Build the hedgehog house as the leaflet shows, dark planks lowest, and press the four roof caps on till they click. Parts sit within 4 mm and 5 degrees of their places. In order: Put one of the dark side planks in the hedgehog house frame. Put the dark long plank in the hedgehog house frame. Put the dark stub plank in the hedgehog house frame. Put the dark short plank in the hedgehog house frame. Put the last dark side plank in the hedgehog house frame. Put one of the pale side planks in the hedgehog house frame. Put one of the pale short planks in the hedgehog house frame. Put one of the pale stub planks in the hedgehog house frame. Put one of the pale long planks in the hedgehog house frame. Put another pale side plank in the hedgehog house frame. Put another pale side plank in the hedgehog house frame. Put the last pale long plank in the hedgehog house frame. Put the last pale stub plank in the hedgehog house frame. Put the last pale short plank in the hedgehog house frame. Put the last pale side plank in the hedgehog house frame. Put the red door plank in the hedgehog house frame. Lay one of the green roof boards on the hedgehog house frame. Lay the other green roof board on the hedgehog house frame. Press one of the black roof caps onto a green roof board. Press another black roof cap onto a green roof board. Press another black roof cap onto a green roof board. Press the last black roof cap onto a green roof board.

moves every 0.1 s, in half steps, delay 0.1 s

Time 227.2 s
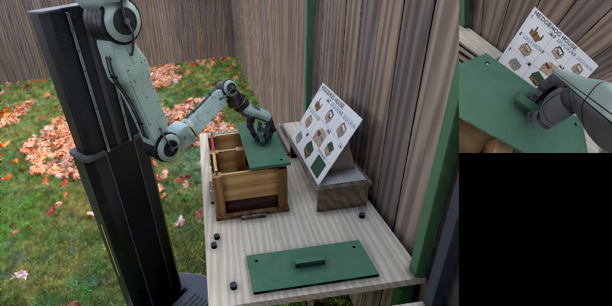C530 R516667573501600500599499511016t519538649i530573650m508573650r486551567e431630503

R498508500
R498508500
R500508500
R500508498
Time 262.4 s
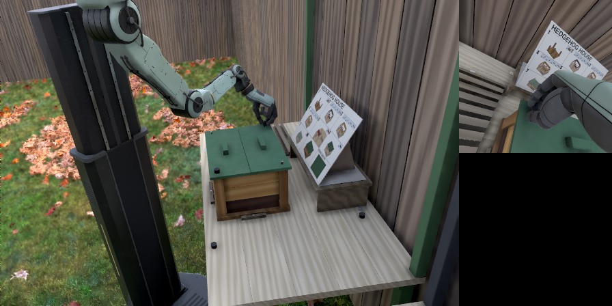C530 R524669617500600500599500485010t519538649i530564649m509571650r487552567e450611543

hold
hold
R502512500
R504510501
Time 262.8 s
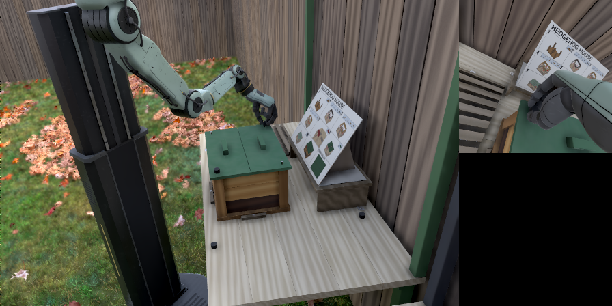C530 R525669617500600501599500485010t519538649i530564649m509571650r487552567e450611543

hold
R500510502
R498510502
R496510499
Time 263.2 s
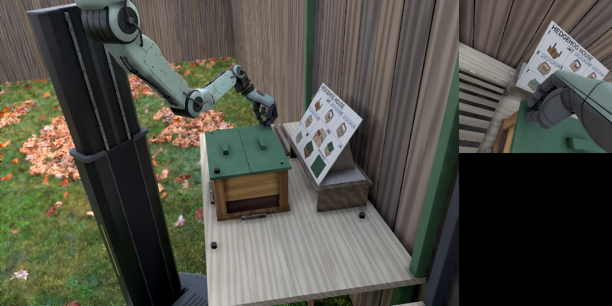C530 R525669618500600501599500485010t519538648i530564649m509571650r487552567e451611543

R494510497
R495510495
R495510493
R499510492t504525492i498491497m498483492
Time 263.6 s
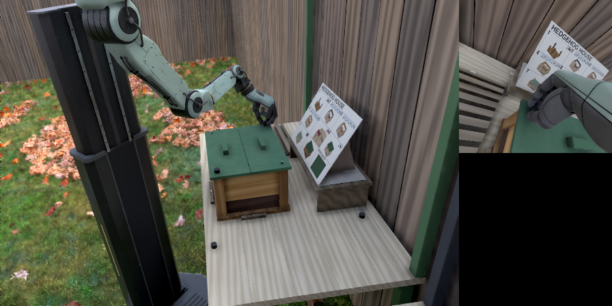C530 R524669617500600501599500485010t519538648i530564649m509571650r487552567e450612543

R503508494
R507504495
R506502497
R506502501
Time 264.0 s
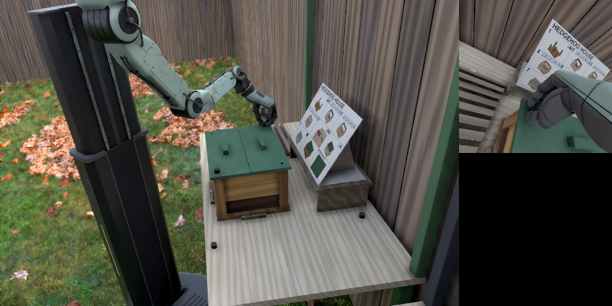C530 R524670617500600501599500485011t521537649i530564650m509569650r487552567e450612543

Rt501527491
R504500501
hold
hold
R504502499t502538484i497487494m498481489r500499501
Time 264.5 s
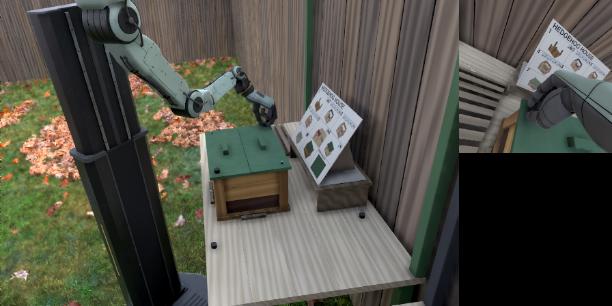C530 R524670617500600500599500485010t521537649i530564650m509569650r487552567e450611543

R504506499t503542481i497485493m498479488
R504510499t503543481m498478488
R505510497t503542481
R505514497
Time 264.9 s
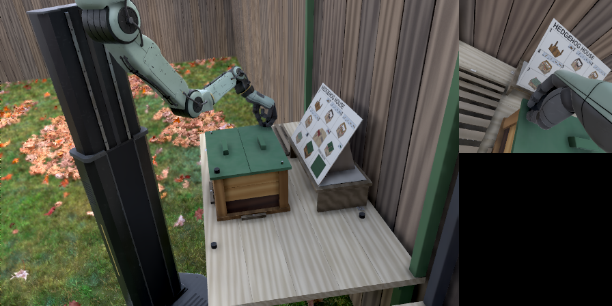C530 R524671618500600500599500485008t521538649i531562649m506568649r487551568e450611543

R505520497
R505524497
R505528497t504542481i495484492m500480490
R505532497
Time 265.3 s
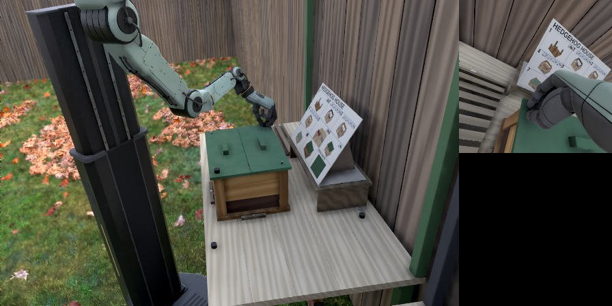C530 R524671617501600501599500485008t521538649i531562649m507568649r487551568e451611543

R505536497
R503540494
R503546492
R503550492
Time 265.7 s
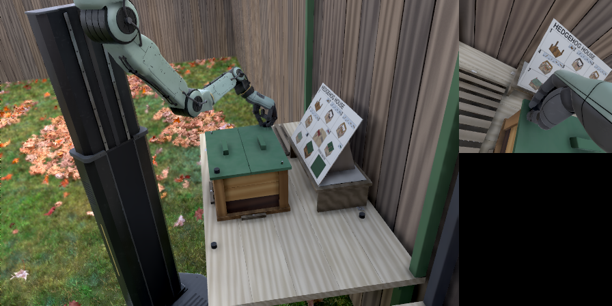C530 R525671618501600502599500485009t520537649i526563649m507569649r487551568e451611544

R503554492
R507506505500500500500
hold
hold
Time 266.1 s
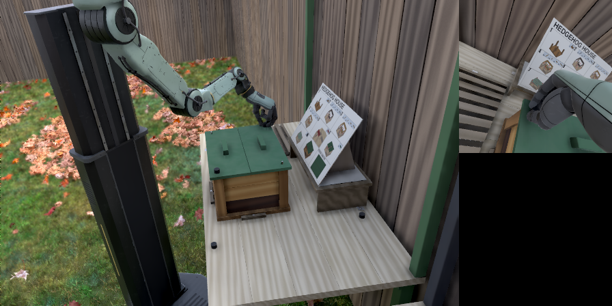C530 R525671618499600502599501485009t520537649i526563649m507569650r487551568e451611544

R504508503500500498500
hold
hold
R506504503
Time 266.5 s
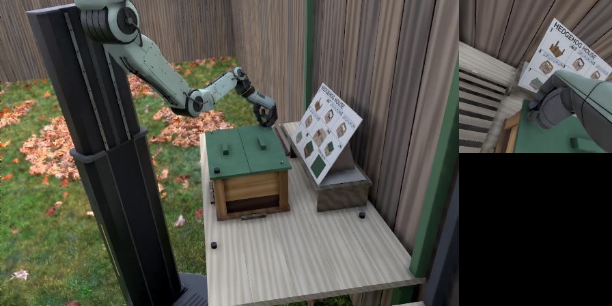C530 R525671618500600502599501485009t519537649i526562648m508568649r487551568e451611544

R506502503
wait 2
Rt502523493i501491496m500489495
Rt500499500i500499500m500499500
Ri499501500m500501500
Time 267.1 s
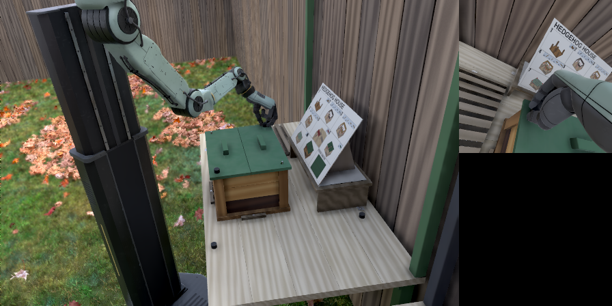C530 R525671618500600502599501485010t519536649i527562648m508569650r487551568e451611544

R503504505i499501500
Rt501501500i499502500m500501500
Ri500502500m500501500
Rt502498499i500506500m500506499r500500501
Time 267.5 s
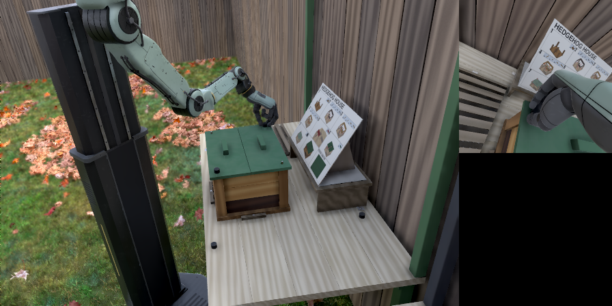C530 R525671619500600502599501485015t517533649i525563648m508570650r487551568e451611544

R500500500t503496499i502513501m500511499r500498505
R500484498t503494499i503515501m500510500r500497508
R499462494t501497500i504511501r500498508
R487446474500504500500t500501501i503506501r500499506
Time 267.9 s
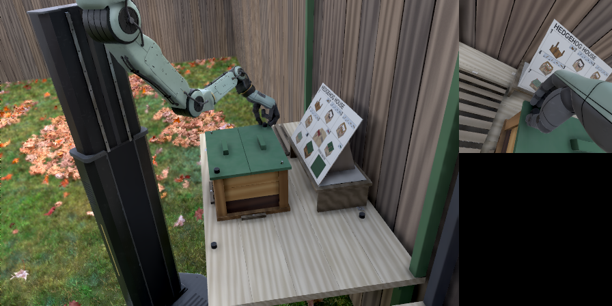C530 R525668619500600502599501485031t520528648i528577649m508581649r487549574e451611543

R477444450498506500500t499503501r500500504
R466466427498508500500
R458488409500510500500
R457498403498510502500i501500500
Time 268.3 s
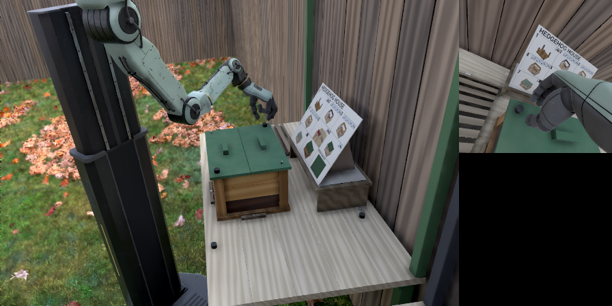C530 R520659606501600502598500480031t520531649i530581650m508581649r487548579e444620532

R457500403498510502500
R455502403498512502500
R455502401498512502500
R457502401498510500500
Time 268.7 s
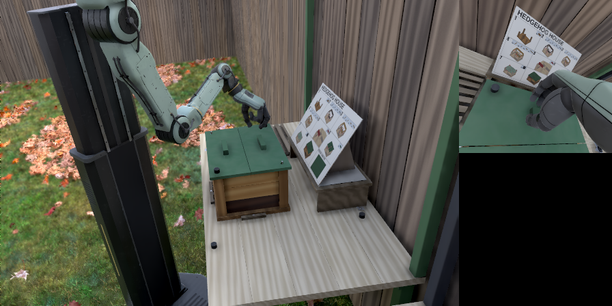C530 R510659585500600502596500472031t519531649i531581650m508581649r487548579e435627515

R455504401498510500500
R455506403498512502500
R455506403498512502500
R457504403498512502500
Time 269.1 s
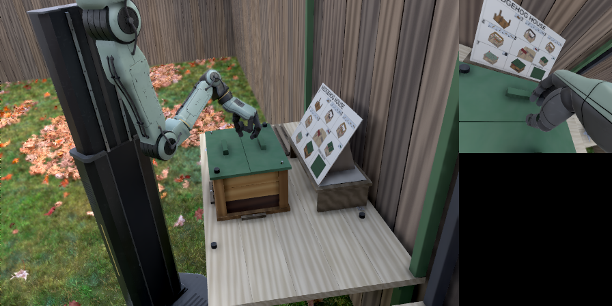C530 R501659566501600502594500466031t519531649i531581650m508581649r487548579e427631502

R455504401496512501500
R455506403496510499500
R455506403498510500500
R457504403500512502500
